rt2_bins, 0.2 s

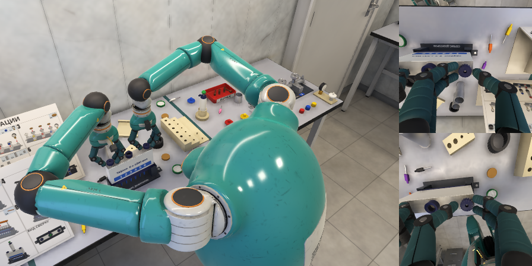R 405 -32 171, 1 0 -100, -39 -92 0, 26, tips 0 -22 145, 12 21 146, -12 21 146. L 452 98 171, 0 1 -100, 39 92 1, 26, tips 0 22 145, 12 -21 147, -12 -21 147. Base. Camera -146 509 924, 38 -63 -67, -84 -55 4

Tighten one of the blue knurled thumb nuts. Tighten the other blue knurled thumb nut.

0 128 128 128 128 128 128 206 128 130 128 128 126 128 128 127 128 128 128 128 128 128 128 207 128 126 128 128 129 128 128 130 128 128 128 128
